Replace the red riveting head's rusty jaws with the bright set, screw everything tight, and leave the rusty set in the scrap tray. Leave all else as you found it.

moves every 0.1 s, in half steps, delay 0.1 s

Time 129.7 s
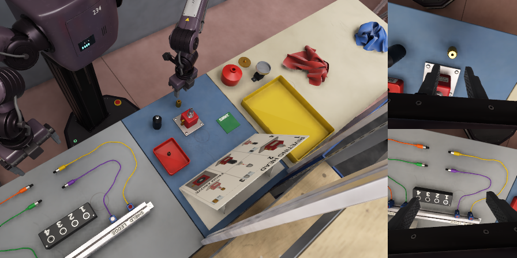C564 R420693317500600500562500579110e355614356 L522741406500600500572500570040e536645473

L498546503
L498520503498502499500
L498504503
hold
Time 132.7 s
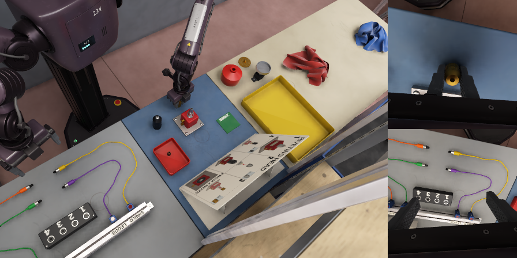C564 R420693316500600500562500579110e355614356 L522764406500600501574500567023e538656467

L499434502500494500500
L498410503500490500500e492456521
L499396502500488500500e490450524
L500394500500486500500e488454521
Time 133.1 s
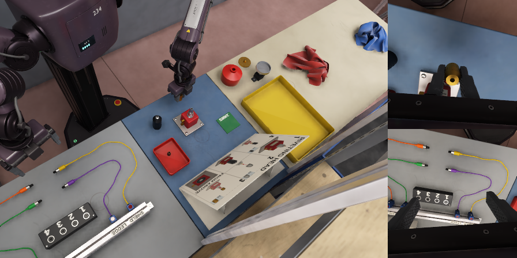C564 R420693316500600500562500579110e355614356 L522747406500600500571500571023e538650472

L507400488500486500500e484452504
L517412471502486501500e475440483
L529438445502486501500e476454454
L537466424500486500500e482482432
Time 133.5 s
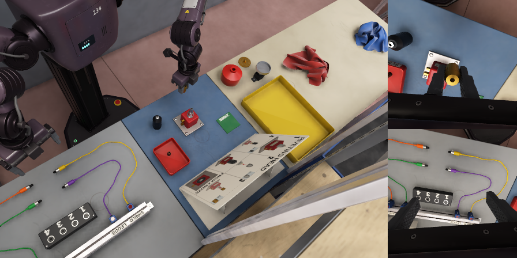C564 R420693317500600500562500579110e355614356 L525727401500600500562500578023e534638473

L539488425500488500500e487500430
L532502440498488499500e490508441
L520514465498488499500e494510462
L509522489498490499500
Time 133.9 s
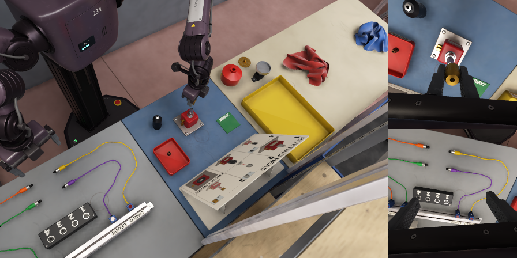C564 R420694316500600500562500579110e355614356 L533725386500600501554500584023e530636459

L503514499498494499500
hold
hold
hold
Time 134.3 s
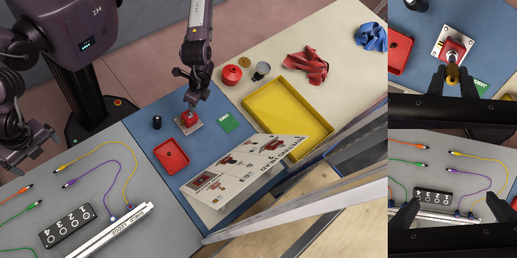C564 R420693316500600500562500579110e355614356 L533728385500600500551500586023e530638457

L498514503500494500500
L498528503500486500500
L498534503500482500500
L499532502498482499500
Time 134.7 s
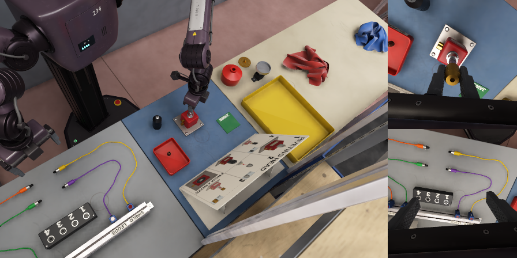C564 R420693316500600500562500579110e355614356 L533732385500600500545500589023e531640456

L498528499498482499500e518554497
L498522503500484500500e525580501
L501520505500490500500e517560503
L501516505e507532500
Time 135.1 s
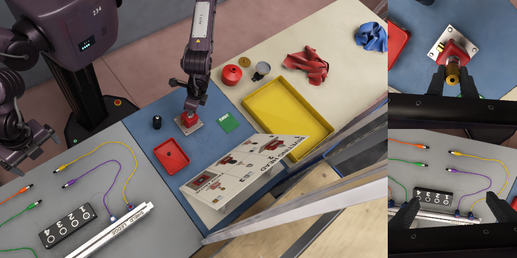C564 R420693316500600500562500579110e355614356 L533738385500600500533500594023e535651456

L499506502500498500500
hold
L499504502
hold
L499504502500506500500
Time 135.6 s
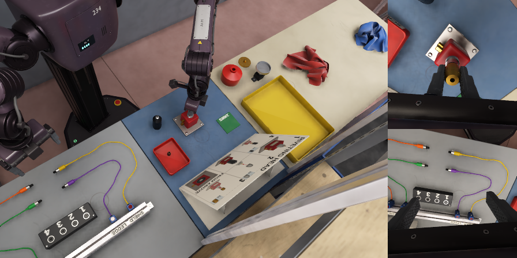C564 R420693316500600500562500579110e355614356 L533739385500600500532500595023e536655456

L499504502500530500500e492476493
L499504502500560500500e486452492
L499504502500590500500e486458492
L499504502500610500500
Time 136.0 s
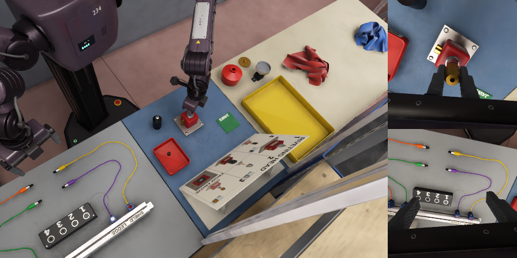C564 R420693316500600500562500579110e355614356 L533739385500600500553500585023e534649456

L499504502500616500500e487474490
L498504503500618500500
L498504503500620500500
L498504503500618500500
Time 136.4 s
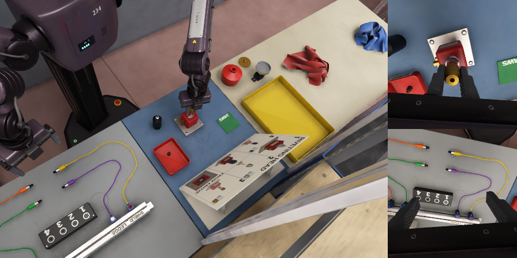C564 R420694316500600500562500579110e355614356 L533739385500600500599500516023e532643455

L499504502500618500500
L499504502500620500500
L499504502500620500500
L499504502500618500500e492490491
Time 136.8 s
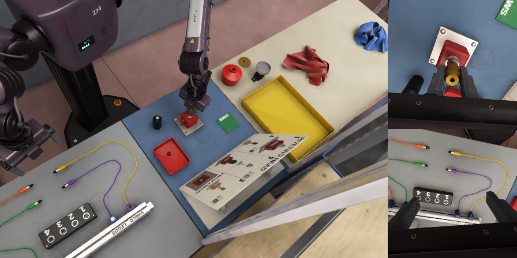C564 R420693316500600500562500579110e355614356 L533739385500600500574500432023e530638454

L499504502500618500500e497496494
L501504503500618500500e500502496
L501504503500618500500e502508497
L499502502500620500500
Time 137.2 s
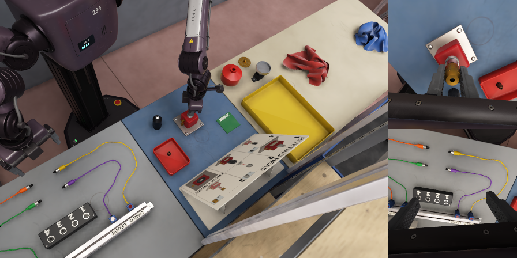C564 R420693316500600500562500579110e355614356 L533739385500600500493500400023e529636453

L499502502500620500500e499502495
L499502502500618500500e504510498
L499502502500618500500e500504496
L499502502500618500500e499502495
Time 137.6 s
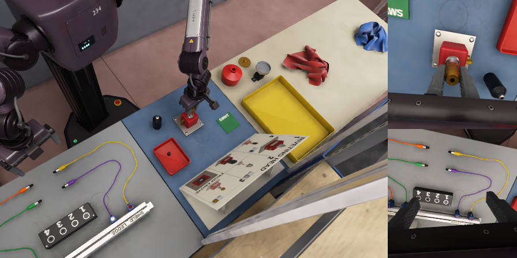C564 R420693316500600500562500579110e355614356 L533739385500600500418500443023e529637453

L499502502500618500500e499502495
L499502502500618500500e499500495
L499502502500620500500e501506494
L499502502500620500500
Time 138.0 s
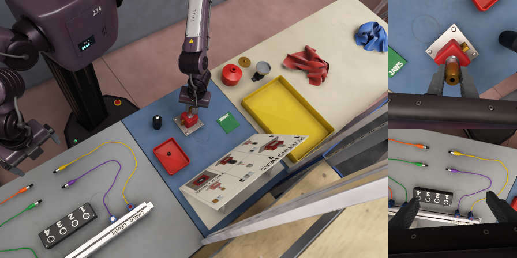C564 R420693316500600500562500579110e355614356 L533739385500600500404500529023e529636453

L499502502500618500500e495498493
L497502501500618500500
L497502501500618500500
L497502501500614500500
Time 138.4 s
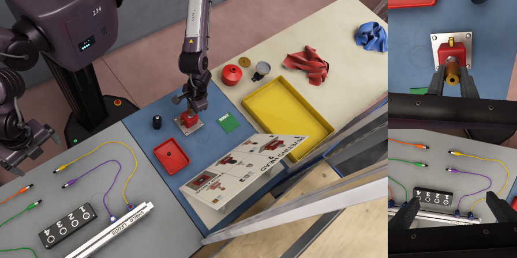C564 R420693316500600500562500579110e355614356 L533740385500600500463500593023e527635453

L496502502500596500500
L497502501500576500500e457456470
L498502503500546500500e450454466
hold
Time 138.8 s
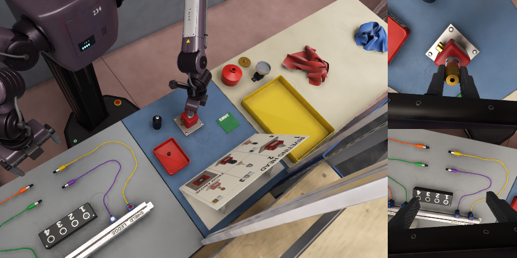C564 R420693316500600500562500579110e355614356 L533740385500600500534500594023e521628449

hold
L498502503500502500500
hold
L498502503500500500512
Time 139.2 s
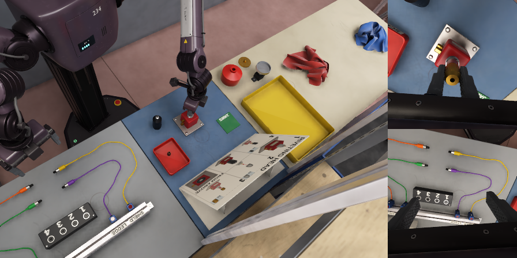C564 R420693316500600500562500579110e355614356 L533740385500600500541500591023e518625447

hold
hold
hold
hold
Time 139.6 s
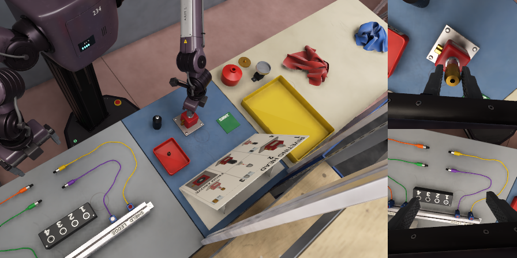C564 R420694316500600500562500579110e355614356 L533740385500600500542500591035e518625447

hold
L501498503500498500500
L501498503500476500500
L498498503500446500500
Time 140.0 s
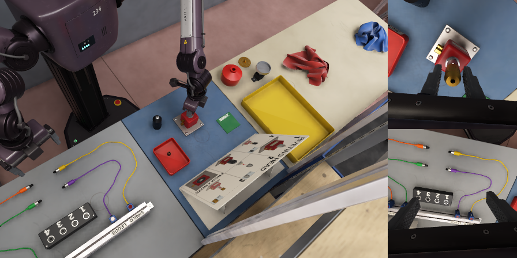C564 R420693316500600500562500579110e355614356 L533740385500600500539500592035e518625447

L499500502500416500500e533534515
L499500502500394500500e553562524
L500500504500386500500e552568526
L501498505500384500500
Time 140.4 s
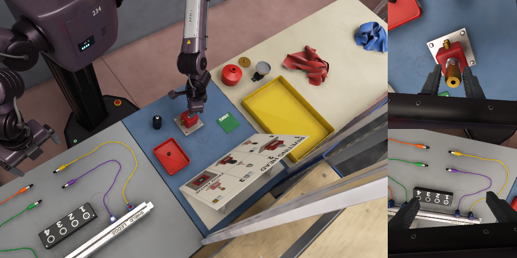C564 R420693316500600500562500579110e355614356 L533740385500600500471500596035e525633451

L500498504500384500500
L499498502501384498500
L499500502501384498500
L499500502498384499500e508518502
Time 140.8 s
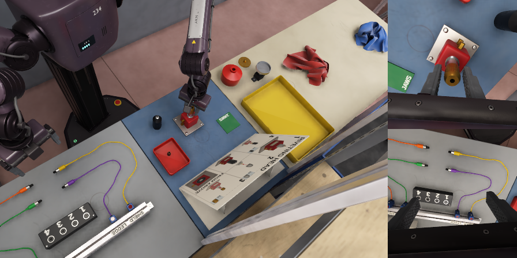C564 R420693316500600500562500579110e355614356 L533740385500600501407500538035e531641454

L501500503498384499500
L498498503500384500500
L500498504500382500500e504514498
L501498503500382500500e499502497
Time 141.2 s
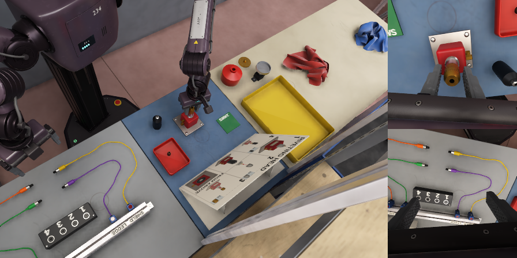C564 R420693316500600500562500579110e355614356 L533740385500600500413500451035e533646455

L499498502500384500500e499500495
L498498503500384500500e500504496
L498500503500384500500e501506498
L498500503500384500500e498500496
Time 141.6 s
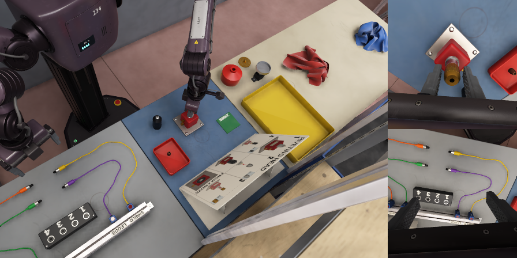C564 R420694316500600500562500579110e355614356 L533740385500600500484500401035e534647456

L501498503500382500500e499500495
L501498503500382500500e499500495
L499500502500384500500e500504496
L498498503500384500500e499502495
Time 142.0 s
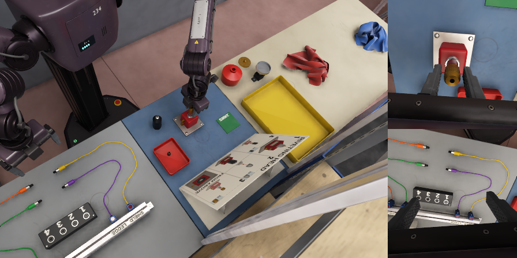C564 R420693316500600500562500579110e355614356 L533740385500600500568500426035e534647456

L500498504500382500500e499502497
L501498503500384500500e497498494
L499498502500384500500e499500497
L498498503500384500500e499500495
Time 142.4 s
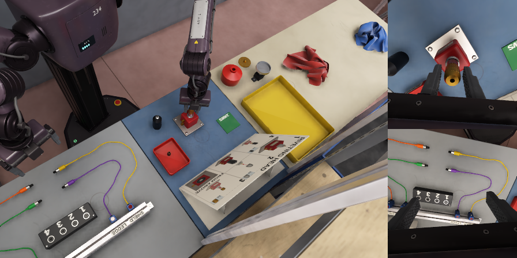C564 R420693316500600500562500579110e355614356 L533740385500600500600500507035e533646456

L500500504500382500500
L501500503500384500500e505518499
L501500503500400500500
L499498502500420500500e511542502
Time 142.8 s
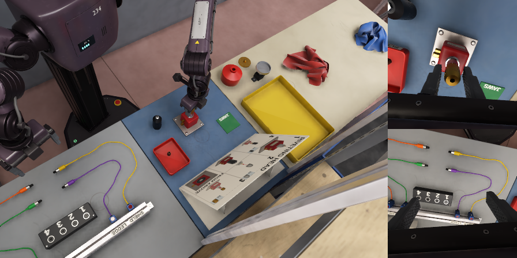C564 R420693316500600500562500579110e355614356 L533740385500600500558500581035e534648456

L498498503500452500500e511548502
L500500504500482500500
hold
hold
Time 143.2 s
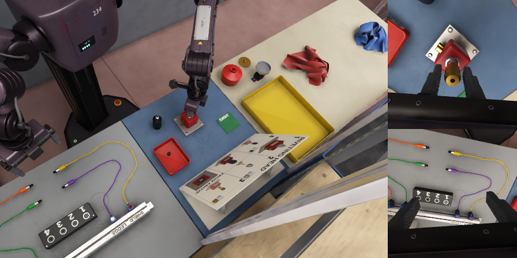C564 R420693316500600500562500579110e355614356 L533740385500600500531500595035e536655457

hold
hold
L500500504500500500465
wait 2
L499498502
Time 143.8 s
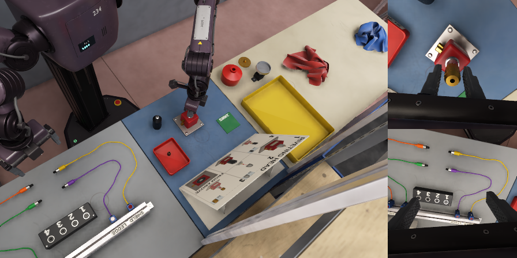C564 R420693316500600500562500579110e355614356 L533740385500600500531500595035e536655457

hold
hold
L499498502500512500500
L499498502500540500500e491468492
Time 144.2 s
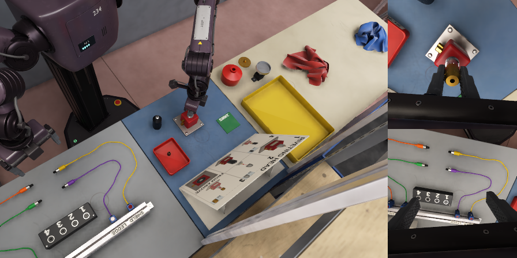C564 R420693316500600500562500579110e355614356 L533740385500600500531500595023e536655457

L499498502500570500500e486450492
L499498502500596500500e486458492
L499498502500610500500
L499498502500616500500e489474491
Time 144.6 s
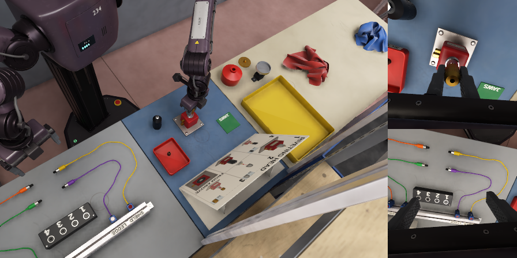C564 R420693316500600500562500579110e355614356 L533740385500600500573500568023e534647456

L499498502500616500500
L499498502500616500500
L499498502500618500500
L499498502500618500500
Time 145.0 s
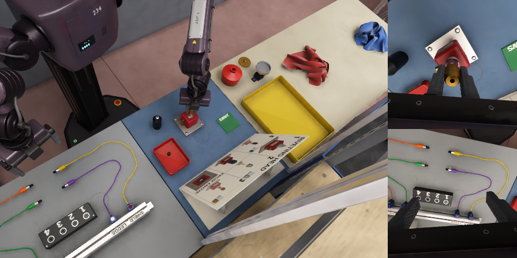C564 R420693316500600500562500579110e355614356 L533740385500600500599500486023e532642454

L499498502500616500500e485476489
L499498502500616500500
L499498502500616500500e492490493
L498498503500616500500
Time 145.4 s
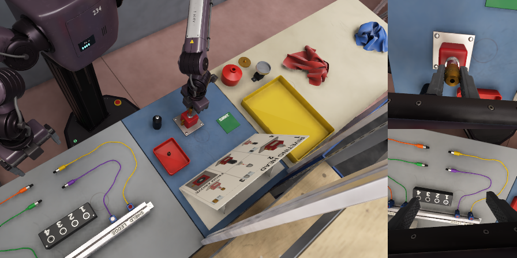C564 R420693316500600500562500579110e355614356 L533740385500600500551500414023e529637453

L498498503500618500500e499502497
L498498503500618500500e504510498
L498498503500616500500e500504496
L498498503500616500500e499502495
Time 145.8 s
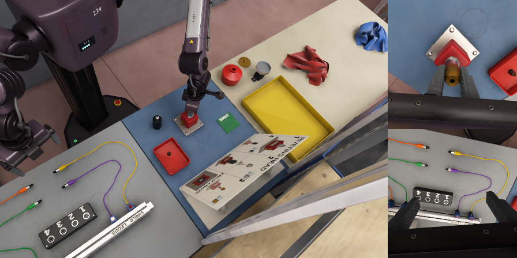C564 R420694316500600500562500579110e355614356 L533740385500600500464500407023e529637453

L498498503502616501500e499502495
L498498503502616501500e500504493
L498498503500618500500e500504496
L498498503500618500500e497500494
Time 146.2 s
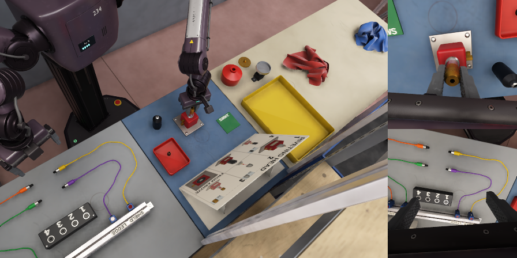C564 R420693316500600500562500579110e355614356 L533740385500600500405500470023e529637453

L498498503500616500500e497500494
L498500503500616500500e500504496
L498500503500618500500e498500492
L498500503500618500500e499502495
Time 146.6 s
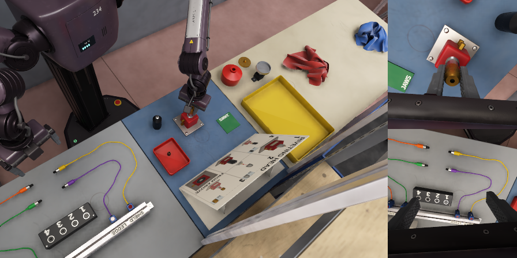C564 R420693316500600500562500579110e355614356 L533740385500600500417500556023e529637453

L499500502500616500500
L499500502500616500500
L499500502500608500500
L499500502500588500500e474470480
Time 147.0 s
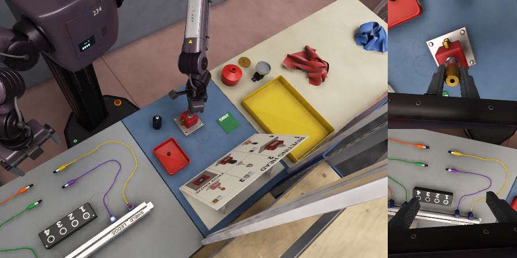C564 R420693316500600500562500579110e355614356 L533740385500600500492500600023e527634452

L499500502500566500500e448446465
L499500502500536500500e453456470
hold
hold
